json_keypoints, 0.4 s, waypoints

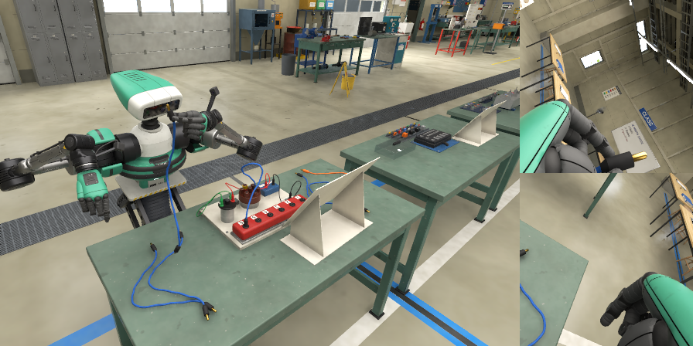R 466 -324 320, 1 1 -100, 99 -14 1, 16, tips 15 25 124, 16 68 125, 6 44 74, -10 40 66, -21 39 60. L 520 -100 595, -1 -95 31, -100 1 1, 4, tips 16 -33 124, 16 -59 125, 6 -45 63, -10 -43 56, -22 -42 50. Base. Camera 1362 -487 917, -67 57 -48, 63 77 4
{"right": {"points": [464.7, -325.0, 440.0, 448.2, -321.3, 319.9, 483.4, -326.2, 320.2], "thumb": [14.9, 25.3, 124.2], "index": [15.5, 68.0, 125.4], "middle": [6.1, 43.8, 74.4], "ring": [-10.3, 40.3, 66.0], "little": [-21.4, 38.9, 59.6]}, "left": {"points": [520.9, 14.2, 557.9, 507.8, -99.8, 595.1, 532.0, -100.1, 594.9], "thumb": [15.8, -33.1, 124.4], "index": [15.7, -59.2, 125.1], "middle": [6.2, -45.4, 62.8], "ring": [-10.3, -43.0, 55.7], "little": [-21.9, -41.7, 50.5]}, "base": [0.0, 0.0, 0.000]}

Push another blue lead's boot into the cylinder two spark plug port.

{"right": {"points": [464.1, -325.2, 440.4, 447.6, -321.6, 320.3, 482.4, -326.1, 320.5], "thumb": [14.8, 25.7, 124.0], "index": [15.4, 68.2, 125.4], "middle": [6.1, 43.7, 74.4], "ring": [-10.4, 40.2, 66.0], "little": [-21.1, 38.9, 59.7]}, "left": {"points": [521.4, 14.2, 558.7, 510.3, -100.0, 595.4, 530.3, -100.2, 595.3], "thumb": [17.6, -42.0, 122.0], "index": [16.6, -50.7, 122.3], "middle": [6.1, -44.6, 62.9], "ring": [-10.5, -43.3, 55.6], "little": [-21.1, -40.7, 51.3]}, "base": [-0.1, 0.5, 0.000]}
